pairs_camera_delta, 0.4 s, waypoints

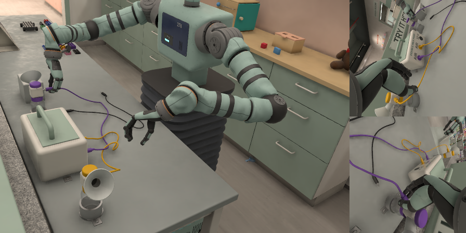R -480 -112 1234, -50 70 50, 53 71 -46, 17, tips 15 25 104, 17 55 105, 3 54 105. L -115 69 959, -32 91 24, 94 34 -4, 26, tips 12 -20 105, 18 -59 105, 4 -59 105. Base. Camera 708, 11 -86 -51

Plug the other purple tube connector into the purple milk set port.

R: position x=+6 y=-1 z=+6 rotation rx=-13.5 ry=-17.2 rz=+12.9 grip=+3 thumb thumb_x=-2 thumb_y=-2 thumb_z=+1 index index_x=+0 index_y=+0 index_z=+0 middle middle_x=+1 middle_y=+2 middle_z=+0 | L: position x=+0 y=+0 z=+0 rotation rx=+0.0 ry=+0.0 rz=-0.1 grip=+1 thumb thumb_x=+0 thumb_y=+0 thumb_z=+0 index index_x=+0 index_y=+0 index_z=+0 middle middle_x=+0 middle_y=+0 middle_z=+0 | base forward=+0 left=+0 turn_left=+0.0
